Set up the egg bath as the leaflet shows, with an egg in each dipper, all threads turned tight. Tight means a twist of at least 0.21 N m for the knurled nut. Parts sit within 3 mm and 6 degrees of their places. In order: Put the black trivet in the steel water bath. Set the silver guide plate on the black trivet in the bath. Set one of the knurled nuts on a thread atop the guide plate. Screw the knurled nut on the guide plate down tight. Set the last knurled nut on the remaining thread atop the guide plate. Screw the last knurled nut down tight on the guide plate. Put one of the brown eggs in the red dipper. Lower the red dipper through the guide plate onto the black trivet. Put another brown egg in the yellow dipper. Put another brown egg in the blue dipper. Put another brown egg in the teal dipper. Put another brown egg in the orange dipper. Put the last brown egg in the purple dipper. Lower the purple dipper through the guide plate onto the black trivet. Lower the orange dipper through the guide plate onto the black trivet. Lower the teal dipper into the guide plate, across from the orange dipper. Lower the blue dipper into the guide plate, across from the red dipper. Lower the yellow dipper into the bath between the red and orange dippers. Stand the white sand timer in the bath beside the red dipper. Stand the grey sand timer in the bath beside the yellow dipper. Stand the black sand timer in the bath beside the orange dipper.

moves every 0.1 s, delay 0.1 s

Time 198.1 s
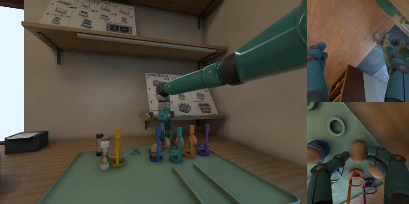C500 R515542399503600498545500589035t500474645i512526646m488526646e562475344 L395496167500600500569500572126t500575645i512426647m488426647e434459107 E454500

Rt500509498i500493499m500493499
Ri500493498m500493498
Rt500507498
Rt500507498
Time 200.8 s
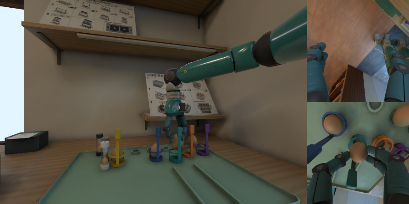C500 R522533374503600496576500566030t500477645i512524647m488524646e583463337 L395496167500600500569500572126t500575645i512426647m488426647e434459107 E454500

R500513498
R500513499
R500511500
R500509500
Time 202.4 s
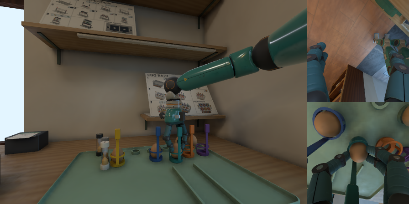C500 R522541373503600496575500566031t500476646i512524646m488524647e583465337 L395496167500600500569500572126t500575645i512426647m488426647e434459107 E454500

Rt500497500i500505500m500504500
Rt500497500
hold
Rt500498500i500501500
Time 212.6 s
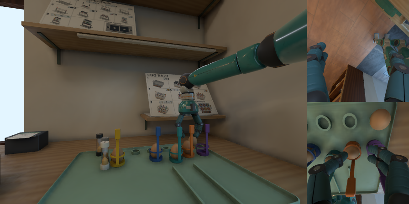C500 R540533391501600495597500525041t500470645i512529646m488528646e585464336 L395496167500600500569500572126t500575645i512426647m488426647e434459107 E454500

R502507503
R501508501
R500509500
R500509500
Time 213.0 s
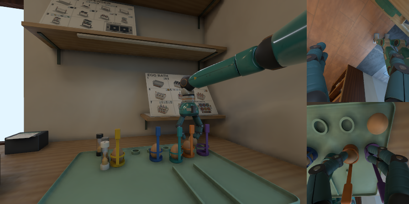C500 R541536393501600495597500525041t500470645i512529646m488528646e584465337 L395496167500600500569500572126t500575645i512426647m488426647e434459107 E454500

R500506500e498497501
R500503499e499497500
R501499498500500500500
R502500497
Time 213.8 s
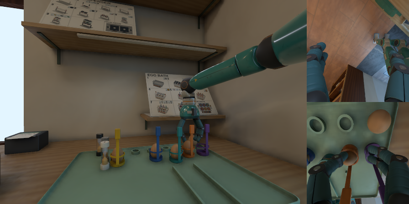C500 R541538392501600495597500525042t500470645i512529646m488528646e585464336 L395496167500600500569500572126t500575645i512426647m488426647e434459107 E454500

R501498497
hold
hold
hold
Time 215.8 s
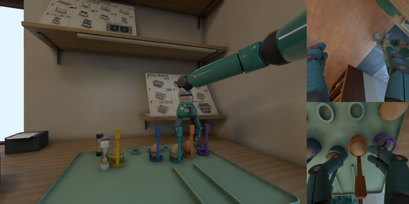C500 R536537384501600495597500525042t500470645i512529646m488528646e587463335 L395496167500600500569500572126t500575645i512426647m488426647e434459107 E454500

R500507500
hold
hold
hold
hold
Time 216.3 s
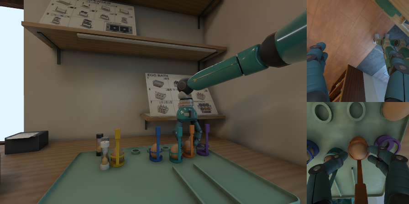C500 R536540384501600495597500525042t500470645i512529646m488528646e586464335 L395496167500600500569500572126t500575645i512426647m488426647e434459107 E454500

R500495500
R500489500
R500486500
R500487500
R502490502
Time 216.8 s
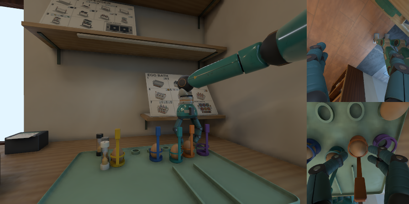C500 R537536384501600495597500525042t500470645i512529646m488528646e587462335 L395496167500600500569500572126t500575645i512426647m488426647e434459107 E454500

R505494505
R509497508
R510499509
R511500509
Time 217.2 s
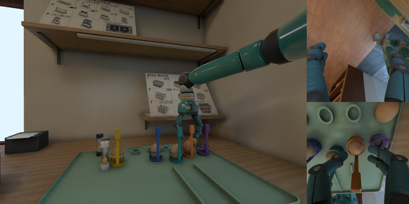C500 R538533386501600495597500525042t500470645i512529646m488528646e587462335 L395496167500600500569500572126t500575645i512426647m488426647e434459107 E454500

R510500508
R510500509
R509501509
R507503506
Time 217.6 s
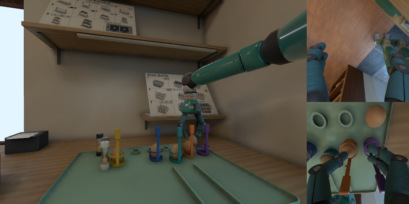C500 R543533390501600495597500525042t500470645i512529646m488528646e587462335 L395496167500600500569500572126t500575645i512426647m488426647e434459107 E454500

R505505504
R502507502
R501509500
R500509500
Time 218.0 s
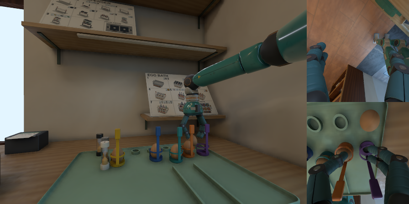C500 R545535392501600495597500525042t500470645i512529646m488528646e587463335 L395496167500600500569500572126t500575645i512426647m488426647e434459107 E454500

R499507499
hold
R500500498
R500499497
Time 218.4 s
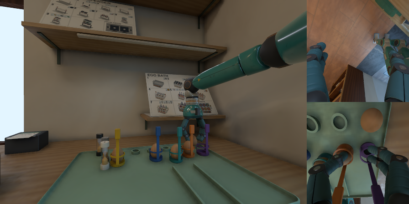C500 R545538392501600495597500525041t500470645i512529646m488528646e587464335 L395496167500600500569500572126t500575645i512426647m488426647e434459107 E454500

R500499497
R499499498
R499499498
hold
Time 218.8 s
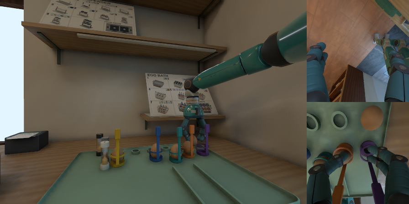C500 R545537391501600495597500525041t500470645i512529646m488528646e587463335 L395496167500600500569500572126t500575645i512426647m488426647e434459107 E454500

hold
hold
hold
R501498501
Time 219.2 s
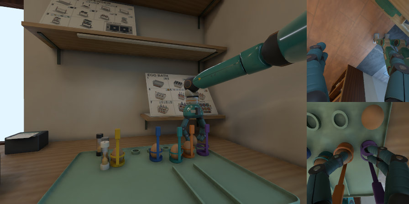C500 R545537391501600495597500525041t500470645i512529646m488528646e587463335 L395496167500600500569500572126t500575645i512426647m488426647e434459107 E454500

R501495502
R500491502
R499490500
R495493497
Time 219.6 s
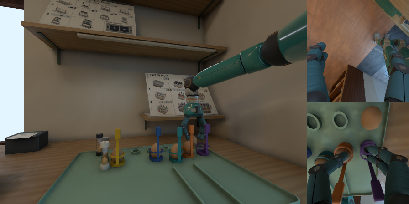C500 R545535391501600495597500525041t500470645i512529646m488528646e587463335 L395496167500600500569500572126t500575645i512426647m488426647e434459107 E454500

R492497493
R490499492
R489500492
R489500491
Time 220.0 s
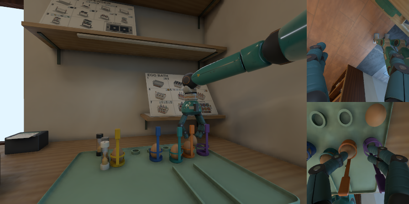C500 R542533389501600495597500525041t500470645i512529646m488528646e588462334 L395496167500600500569500572126t500575645i512426647m488426647e434459107 E454500

R490500491
R491502493
R492505494
R495509496
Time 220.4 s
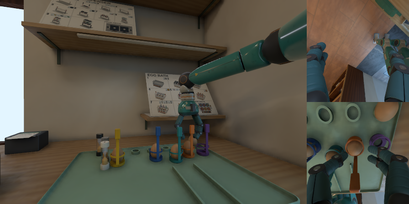C500 R538533385501600495597500525041t500470645i512529646m488528646e587462334 L395496167500600500569500572126t500575645i512426647m488426647e434459107 E454500

R499512499
R500513500
R500512500
R500507500
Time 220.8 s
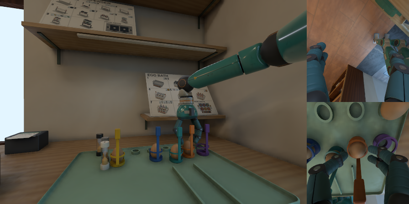C500 R537538384501600495597500525041t500470645i512529646m488528646e587463335 L395496167500600500569500572126t500575645i512426647m488426647e434459107 E454500

R500503500
hold
hold
R500493500
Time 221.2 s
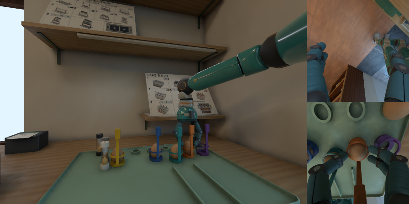C500 R536540384501600495597500525041t500470645i512529646m488528646e587464335 L395496167500600500569500572126t500575645i512426647m488426647e434459107 E454500

R501486502t500497500i500503500m500504500
R505481511
R511481521i500503500m500503500
R517483533501500500500e490502506
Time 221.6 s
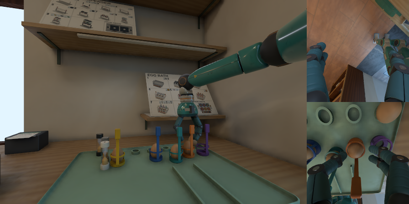C500 R538534387501600495597500525046t500468645i512531646m488531646e587463335 L395496167500600500569500572126t500575645i512426647m488426647e434459107 E454500

R521486542e482505509
R520489541
R517494534
R511501522
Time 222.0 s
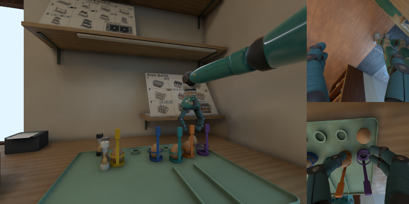C500 R546528404501600495597501524047t500467645i512532646m488532646e579465339 L395496167500600500569500572126t500575645i512426647m488426647e434459107 E454500

R506508511
R503508504
R501503501501500500500
hold
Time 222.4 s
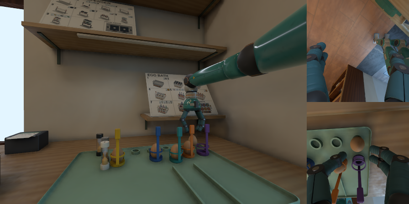C500 R549530408501600496597500525047t500467645i512532646m488532646e574469341 L395496167500600500569500572126t500575645i512426647m488426647e434459107 E454500

R500500500
R500501500
R499507500
R499513500
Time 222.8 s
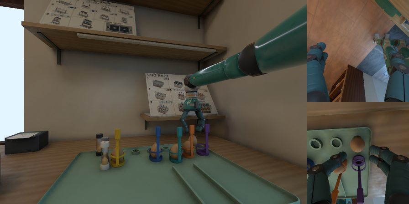C500 R549531408501600496597500525047t500467645i512532646m488532646e575469341 L395496167500600500569500572126t500575645i512426647m488426647e434459107 E454500

R499519501
R499521501
R499519500
R500514500
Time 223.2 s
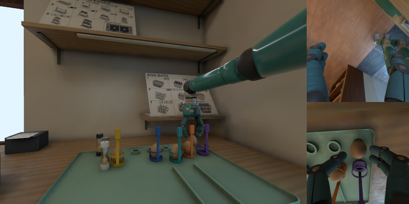C500 R548539409501600496597500525047t500467645i512532646m488532646e574472341 L395496167500600500569500572126t500575645i512426647m488426647e434459107 E454500

R500508500
hold
hold
Rt500504500i500496500m500496500
Rt500511500i500488500m500488500
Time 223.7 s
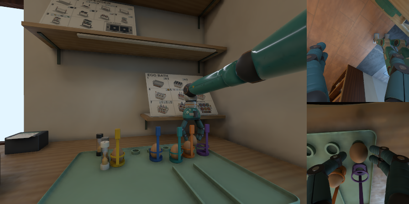C500 R548542409501600496597500525047t500467645i512532646m488532646e573473341 L395496167500600500569500572126t500575645i512426647m488426647e434459107 E454500

Rt500503500i500498500m500498500
Rt500502500i500498500m500498500
Rt500501500i500498500m500499500
Rt500505499i500496499m500496499
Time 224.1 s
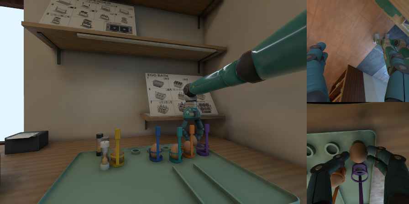C500 R548542409501600496597500525037t500473646i512527647m488527647e573473341 L395496167500600500569500572126t500575645i512426647m488426647e434459107 E454500

Rt500508498i500493499m500493499
Rt500500501i500499500m500499500
Rt500502500i500498500m500498500
Rt500506498i500496499m500496499
Rt500508497i500494498m500495498
Rt500508497m500494498
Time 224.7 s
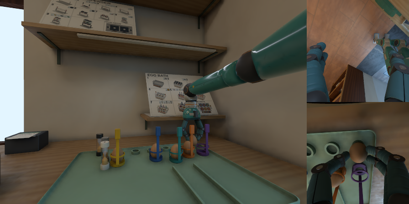C500 R548542409501600496597500525032t500475646i512524647m488525647e573473341 L395496167500600500569500572126t500575645i512426647m488426647e434459107 E454500

Rt500507498i500494498
Ri500494499m500494499
hold
hold
R500491499
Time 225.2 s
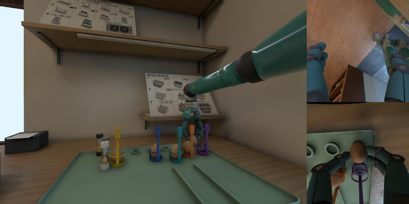C500 R548542409501600496597500525031t500476645i512524646m488524646e573473341 L395496167500600500569500572126t500575645i512426647m488426647e434459107 E454500

R500481497
R503476488500501500500
R506477477500503500500
R510486468499504500500
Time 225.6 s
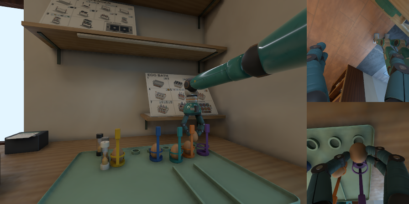C500 R549534405501600496597500524031t500476645i512524647m488524646e577469340 L395496167500600500569500572126t500575645i512426647m488426647e434459107 E454500

R510495464499504500500
R509501467499503500500
R507501475498502500500
R504500487
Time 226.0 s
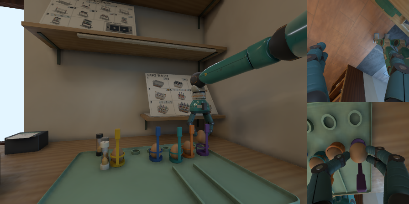C500 R553532391501600496598500519031t500476645i512524647m488524646e591460332 L395496167500600500569500572126t500575645i512426647m488426647e434459107 E454500

R501500496
hold
hold
R499505501
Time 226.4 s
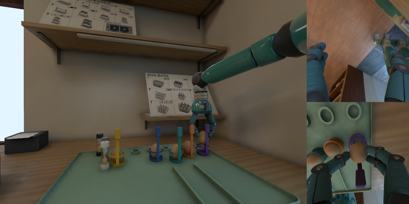C500 R553532389501600495598500518031t500476645i512524647m488524646e593458331 L395496167500600500569500572126t500575645i512426647m488426647e434459107 E454500

R499511502
R499515501
R500515501
R500512500
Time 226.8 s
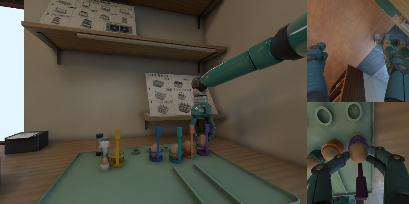C500 R553537389501600494598500518031t500476645i512524647m488524646e592460332 L395496167500600500569500572126t500575645i512426647m488426647e434459107 E454500

R500509500
R500505500
hold
hold
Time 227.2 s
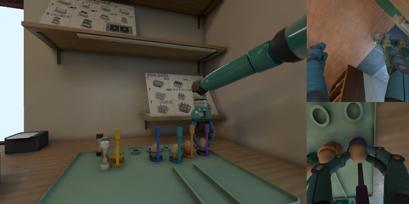C500 R553540389501600494598500518031t500476645i512524647m488524646e591461332 L395496167500600500569500572126t500575645i512426647m488426647e434459107 E454500

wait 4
Rt500504499i500497499m500497499
Rt500499500i500499500m500499500
Rt500498500i500502500m500502500
Rt500497500i500503500m500503500
Rt500497500i500504500m500504500
Ri500504500
Rt500498500
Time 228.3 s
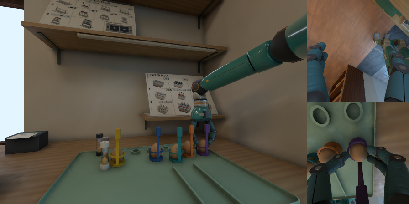C500 R553540389501600495598500518037t500473645i512526647m488527647e591461332 L395496167500600500569500572126t500575645i512426647m488426647e434459107 E454500

Rt500498500
hold
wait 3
R501495500
R501490500
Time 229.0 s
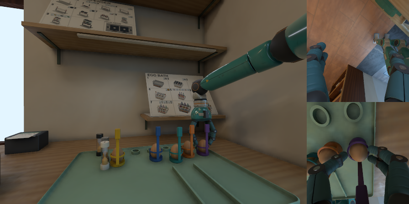C500 R553540389501600494598500518042t500470645i512529647m488528647e591461332 L395496167500600500569500572126t500575645i512426647m488426647e434459107 E454500

R500487500
R499487499
R498488499
R497491498
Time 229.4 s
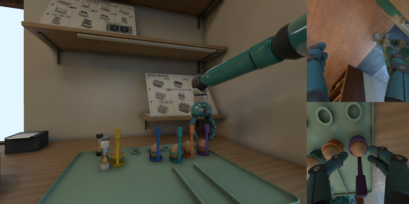C500 R553535389501600495598500518042t500470645i512529647m488528647e592460331 L395496167500600500569500572126t500575645i512426647m488426647e434459107 E454500

R495497497
R494503497
R496507498
R499508499
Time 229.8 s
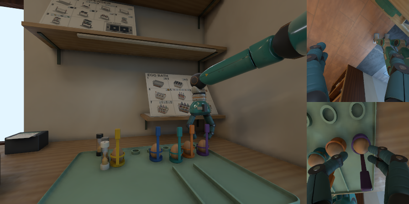C500 R551534388501600495598500518042t500470645i512529647m488528647e592459331 L395496167500600500569500572126t500575645i512426647m488426647e434459107 E454500

R500508500
R500507500
R499504500
R498501500
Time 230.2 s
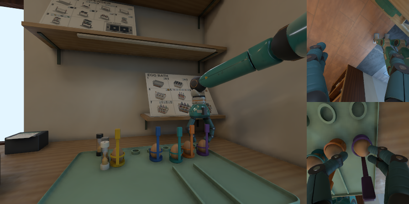C500 R551537388501600494598500518042t500470645i512529647m488528647e592460332 L395496167500600500569500572126t500575645i512426647m488426647e434459107 E454500

R497499500
R497499499
hold
R498499499
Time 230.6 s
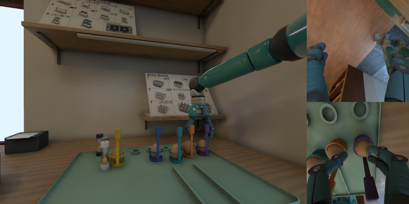C500 R550537388501600495598500518042t500470645i512529647m488528647e591460332 L395496167500600500569500572126t500575645i512426647m488426647e434459107 E454500

hold
R499500500
hold
hold
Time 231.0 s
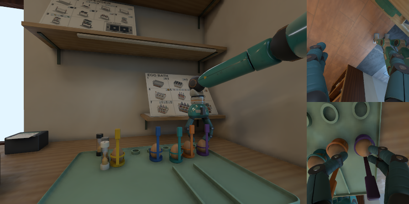C500 R549537388501600495598500518042t500470645i512529647m488528647e591460332 L395496167500600500569500572126t500575645i512426647m488426647e434459107 E454500

R501498500
R502495501
R501492501
R501491501
R504493502
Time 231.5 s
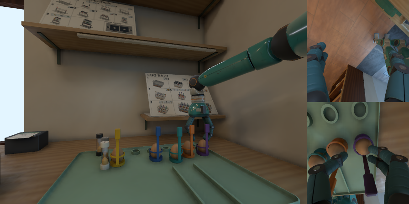C500 R550535388501600494598500518042t500470645i512529647m488528647e591460332 L395496167500600500569500572126t500575645i512426647m488426647e434459107 E454500

R508497503
R508502503
R506506502
R503510501
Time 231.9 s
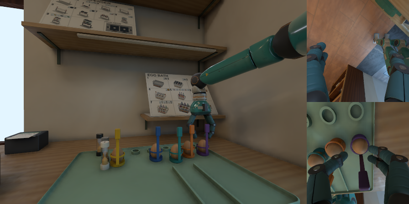C500 R552533389501600495598500518042t500470645i512529647m488528647e592459331 L395496167500600500569500572126t500575645i512426647m488426647e434459107 E454500

R501512500
R500512500
R500510500
R500506500
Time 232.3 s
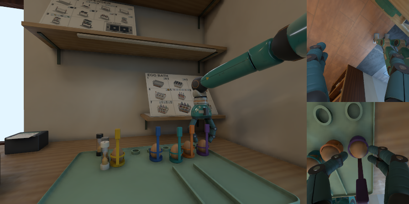C500 R553538389501600494598500518042t500470645i512529647m488528647e592461332 L395496167500600500569500572126t500575645i512426647m488426647e434459107 E454500

hold
hold
hold
R500495500
R500490500
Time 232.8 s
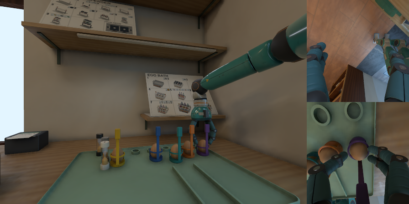C500 R553540389501600495598500518042t500470645i512529647m488528647e592461332 L395496167500600500569500572126t500575645i512426647m488426647e434459107 E454500

R500487500
R499488500
R497490499
R494494497
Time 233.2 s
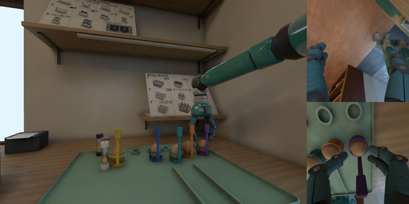C500 R553535389501600495598500518042t500470645i512529647m488528647e592460331 L395496167500600500569500572126t500575645i512426647m488426647e434459107 E454500

R494499497
R495504497
R497507498
R499508499
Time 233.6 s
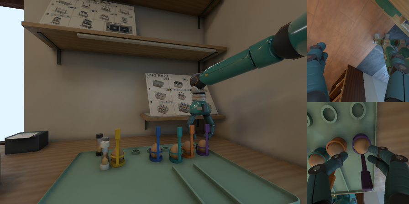C500 R551534388501600495598500518042t500470645i512529647m488528647e592459331 L395496167500600500569500572126t500575645i512426647m488426647e434459107 E454500

R500507500
R499505501
R498503501
R498501501
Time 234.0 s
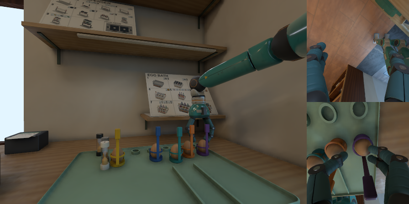C500 R550537388501600494598500518042t500470645i512529647m488528647e592460332 L395496167500600500569500572126t500575645i512426647m488426647e434459107 E454500

R498500501
R497499501
hold
hold
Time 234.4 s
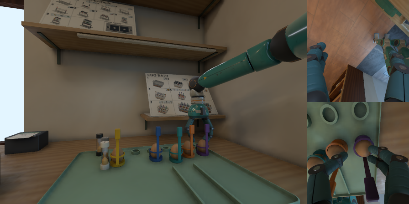C500 R549537388501600494598500518042t500470645i512529647m488528647e591461332 L395496167500600500569500572126t500575645i512426647m488426647e434459107 E454500

hold
R502499499
R503496499
R502493499
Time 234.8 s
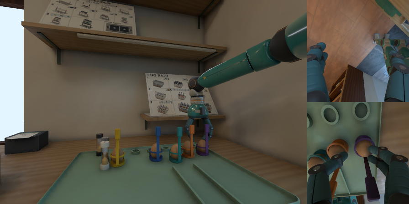C500 R549537388501600494598500518042t500470645i512529647m488528647e591461332 L395496167500600500569500572126t500575645i512426647m488426647e434459107 E454500

R501491500
R504493501
R508496502
R509501502
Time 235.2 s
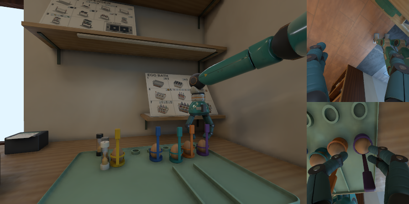C500 R551534388501600495598500518042t500470645i512529647m488528647e592460331 L395496167500600500569500572126t500575645i512426647m488426647e434459107 E454500

R506506502
R503510501
R501512501
R500512500
